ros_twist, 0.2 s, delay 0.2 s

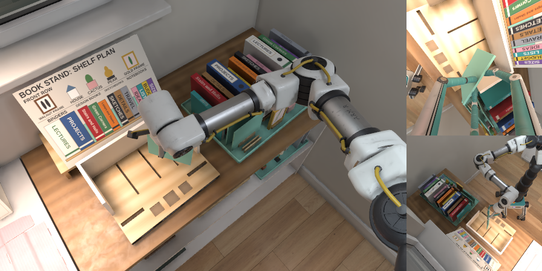R 495 -477 211, 9 -27 -96, -14 -96 26, 26, tips 0 2 195, 24 15 199, -24 15 199. Base. Camera 318 -43 1007, 8 -51 -85, -99 -16 0

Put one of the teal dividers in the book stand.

twist: {linear: {x: 0.177, y: 0.069, z: -0.036}, angular: {x: 0.01, y: 0.08, z: -0.66}}
gripper: {position: 0.024}
thumb: {thumb_x: 0.000, thumb_y: 0.000, thumb_z: 0.000}
index: {index_x: 0.000, index_y: 0.000, index_z: 0.000}
middle: {middle_x: 0.000, middle_y: 0.000, middle_z: 0.000}
cmd_vel: {linear: {x: 0.000, y: 0.000}, angular: {z: 0.00}}
